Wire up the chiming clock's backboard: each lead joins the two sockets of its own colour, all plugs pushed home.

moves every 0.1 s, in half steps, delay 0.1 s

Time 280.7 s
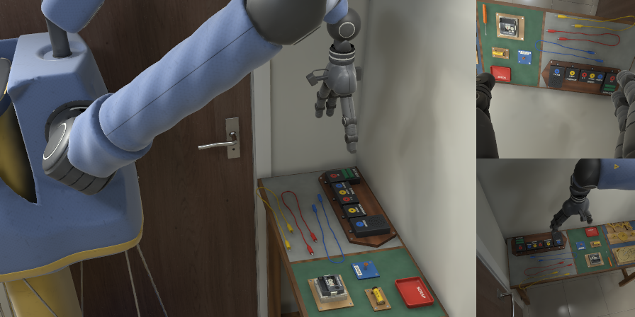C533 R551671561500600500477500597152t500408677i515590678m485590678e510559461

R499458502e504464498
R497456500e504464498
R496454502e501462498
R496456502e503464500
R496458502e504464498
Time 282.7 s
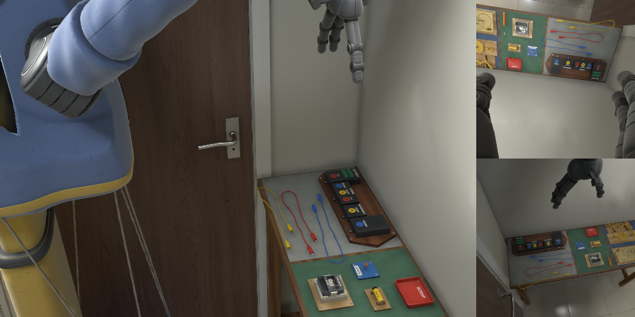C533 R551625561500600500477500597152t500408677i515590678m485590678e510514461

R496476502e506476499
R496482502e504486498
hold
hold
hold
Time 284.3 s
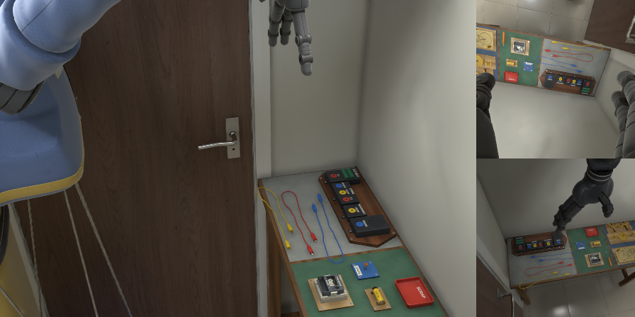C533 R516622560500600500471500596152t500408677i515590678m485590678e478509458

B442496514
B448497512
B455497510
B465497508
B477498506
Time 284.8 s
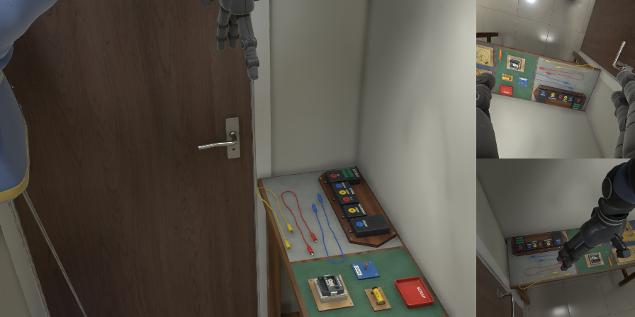C533 R488622558500600500467500594152t500408677i515590678m485590678e458510454

B489500503
hold
hold
hold
hold
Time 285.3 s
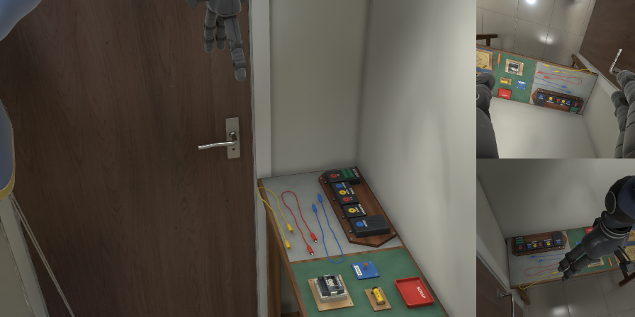C533 R485623558499600500466500594152t500408677i515590678m485590678e455510454

hold
hold
hold
hold
R507514511504498498500t500502500i500498500m500498500
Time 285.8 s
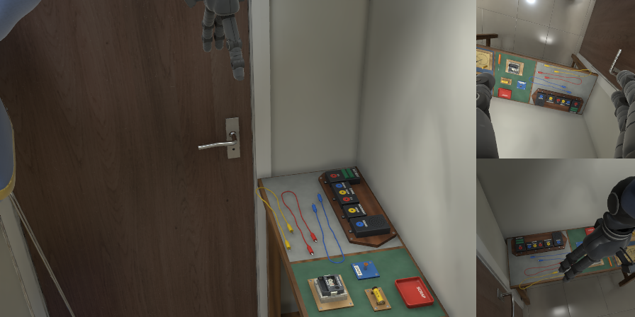C533 R484622557500600500466500594152t500408677i515590678m485590678e455509454

R513528518509494495500t500511500i500489500m500489500
R521546525513492490500t500512500i500488500m500488500
R529564534517490488500t500510499i500489499m500489499e535552482
R535580546524488486500t500508499i500490499m500490499e540566476
R538588556531486484500t500507500i500489500m500489500e543580468
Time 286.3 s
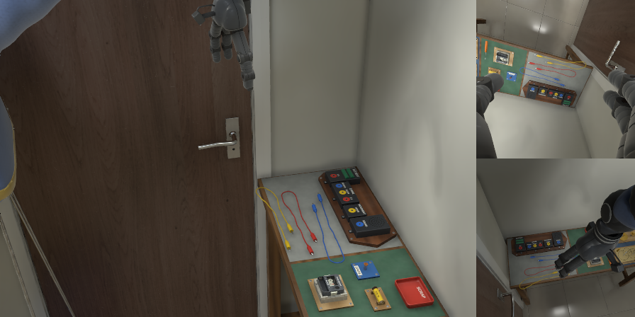C533 R491635565506599512459492591132t500421677i515576678m485576678e463521451

R536590564536490480500t500506500i500488500m500488500e547592461
R535588569540494478500t500506500i500488500m500488500e546602458
R532584572546498475500t500507500i500488500m500488500e545616454
R530580572550504473500t500508500i500488500m500488500e542628454
R526570564550510473500t500509500i500488500m500488500e536630455
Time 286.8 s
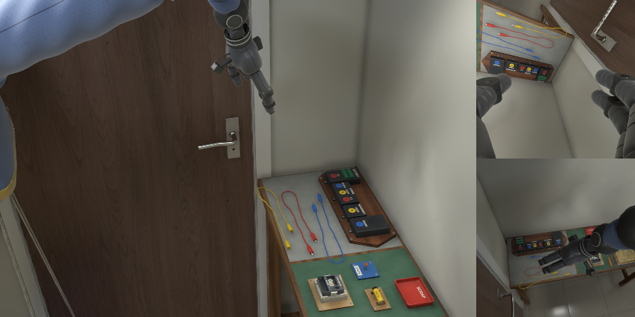C533 R502659584523586545450470581103t500432677i515558678m485558678e475547443

R526558554548516475500t500509500i500488496m500488496e531632458
R528546538548526475500t500509500i500488491m500488491e524630460
R528538520546534475500t500509500i500487484m500487484e519632467
R530536498541540477500t500509500i500488486m500488486e514632470
R532532479536546480500t500511494i500489491m500489491e511622480
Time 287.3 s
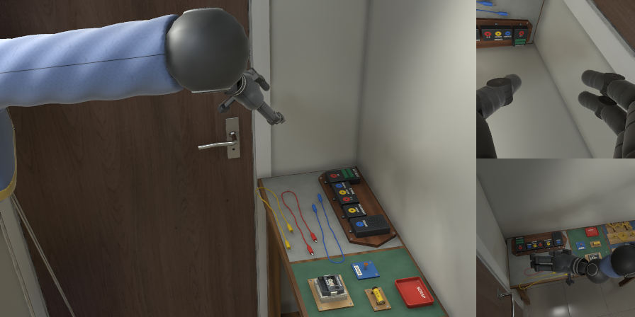C533 R512673595552554566459448575068t500446677i515537666m485537666e481579437

R528536458531552484500t500512489i500490497m500490497e509614492
R525538443526558487500t500512485i500489499m500489499e510598513
R515544433518560494500t500513487i500495500m500495500e511584524
R506548425511560499500t500510492i500495500m500495500e507578526
R497544436507552501500t500507497e498588519
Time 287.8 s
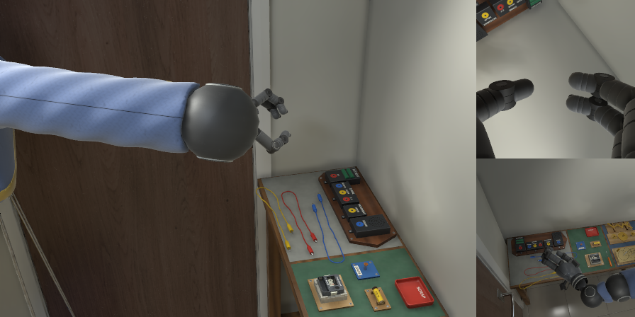C533 R520683580584536540492434575035t500466660i515523660m485523660e483605439

R491534457503540502500t500505500e493594505
R489526468502532504500t500505500e487588500
R490520471501528506500t500504500e486578502
R487524474501528506500t500505498i500497499m500497499e486576502
R485524480499528507500t500504500i500499500m500499500e479586507
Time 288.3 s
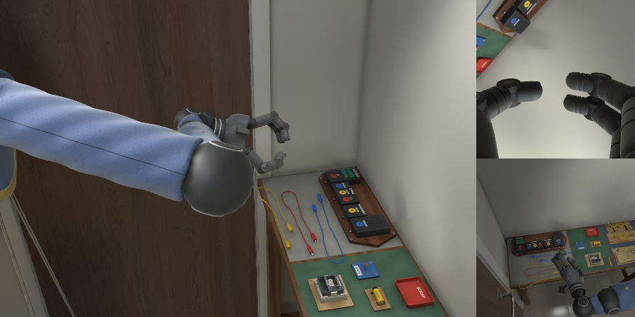C533 R519693567591540511521433571024t500474658i515521660m485521660e479630439

R483520486498526512500t500504499i500497499m500497499e477590510
R482522488499526514500t500507497i500494497m500494497e476588514
R482520491498526512500t500501501i500501501m500501501e478576521
R484516500500526516500i500503501m500503501e474584530
R490512513503526522500m500504502e468596543
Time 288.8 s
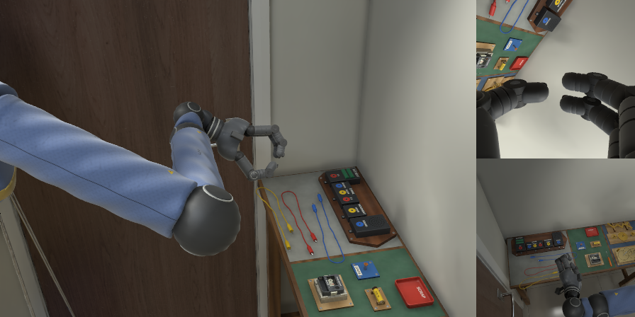C533 R515699562585551489546438563015t500480657i515517659m485517659e473654445

R492512517502526527500
R499506514501520521500
R507500511503512515500
R512496507503508512500
R513498506503506512500
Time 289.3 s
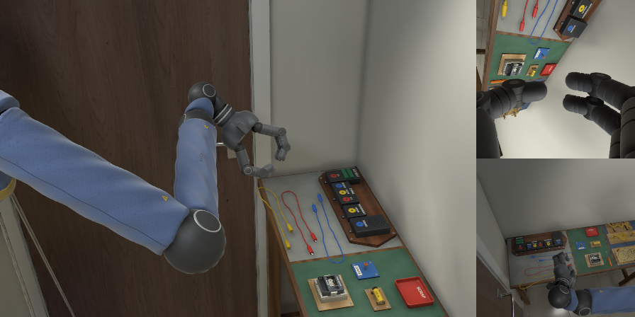C533 R515702565569569477569449551019t500478659i515520660m485520660e465672455

R514496508504506511500e468552523
R514496511504506511500e455570531
R513494513503506512500e434594544
R519500505504506514500e414610557
R544524484511506524500e407606562
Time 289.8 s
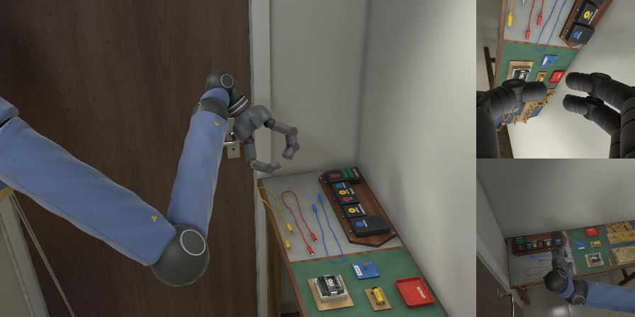C533 R520702567557578476578457545019t500478659i515520660m485520660e451694466

R570550464517506534500e414588570
R569574452518504535500e419574566
R551590449518500529500
R531600451518496522500
R514600457516496518500
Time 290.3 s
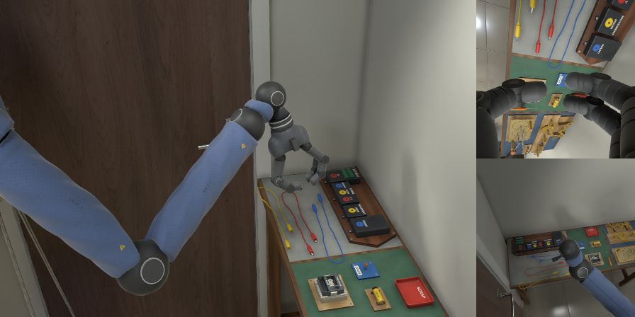C533 R535722556528595489590477537019t500478659i515520660m485520660e427715485

R501594467514496514500
R495576478513496510500
R493554487508496506500
R495532493503498502500
R497512498
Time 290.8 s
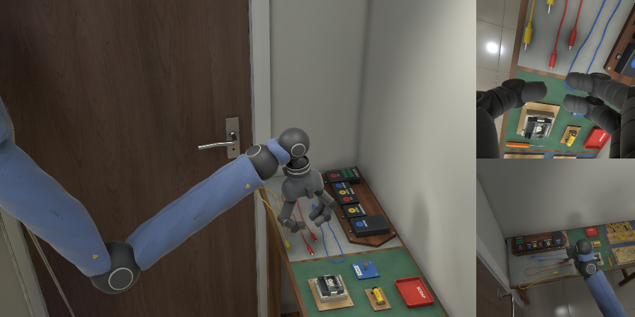C533 R534744548516599502591484538019t500478659i515520660m485520660e413722494

R497502500500500500500
hold
hold
hold
R497496500
R497494500
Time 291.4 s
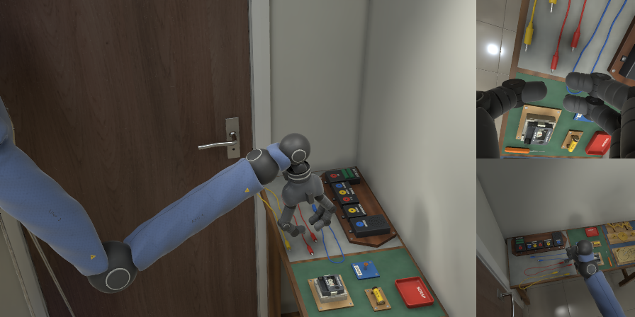C533 R534745548516599502591485538019t500478659i515520660m485520660e413722494

R494492501
hold
hold
hold
R499492502500500503500
R502490501499500507500
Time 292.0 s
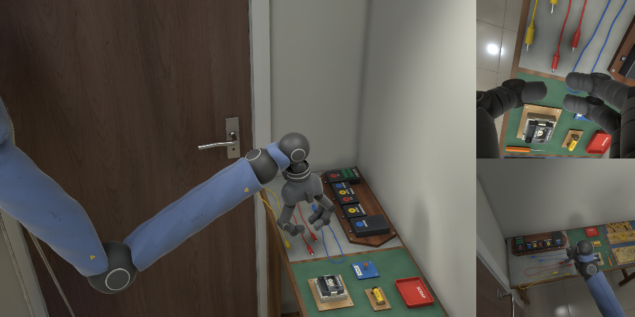C533 R534745548515599502591485538019t500478659i515520660m485520660e413722495

R507500501497500513500
R512516502496500517500
R512540502498500516500
R506558502498500512500
R500556500
